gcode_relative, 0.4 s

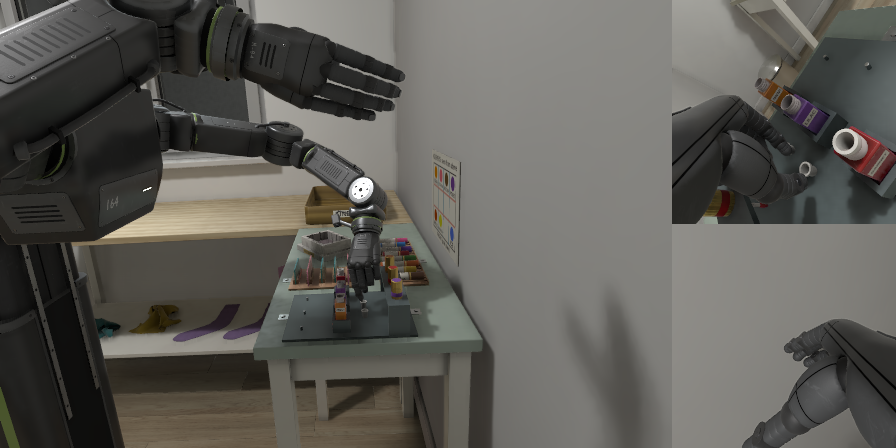R 522 -240 435, 72 66 -20, 60 -74 -29, 81, tips 13 -10 103, 18 89 104, 3 90 105, -11 90 102, -24 88 86. L 518 82 38, 9 -3 -100, 27 96 0, 12, tips 13 -22 105, 13 -56 105, 5 -37 62, -8 -34 55, -18 -33 50. Base. Camera 508 -695 398, -4 96 -27, 100 3 -6

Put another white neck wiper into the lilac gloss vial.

T2 G91 G1 X-0.1 Y0.5 Z-15.1 A0.0 B0.0 C0.0 S12.3
